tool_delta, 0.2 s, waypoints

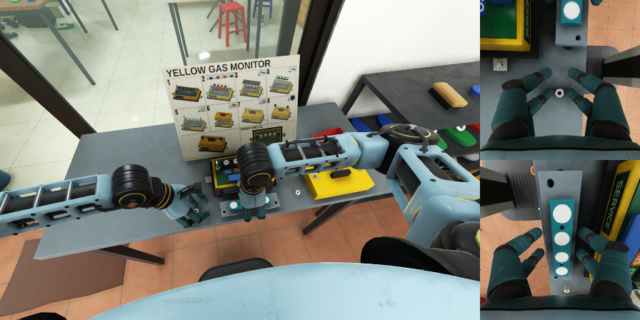R 29 523 192, 0 100 0, -18 0 98, 51, tips 19 -34 131, 19 34 131, -19 34 131, -19 -34 131. L -117 528 180, 45 89 10, 21 0 -98, 23, tips 19 19 131, 19 -19 131, -19 -19 131, -19 19 131. Base. Head -11 56. Camera 551, 0 83 56, 100 0 0

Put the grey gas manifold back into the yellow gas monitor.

R500500500500500500491t500504500i500496500m500496500r500504500 L500500501500500500501t500500500i500500500m500498501r500502501 B500500500
